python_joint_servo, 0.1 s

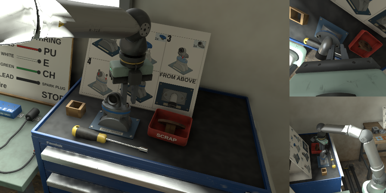R joints 38 20 2 81 -1 79 -69, 462 -312 111, 0 0 -100, 55 -84 0, 17. Torso joints 432. Camera -94 -447 522, 81 13 -57, 23 -97 11
arm.servo_j([0.662, 0.347, 0.034, 1.417, -0.011, 1.380, -1.210])
arm.gripper.move(0.017)
torso.move(0.432)

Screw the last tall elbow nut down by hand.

arm.servo_j([0.716, 0.347, 0.108, 1.423, -0.039, 1.375, -1.668])
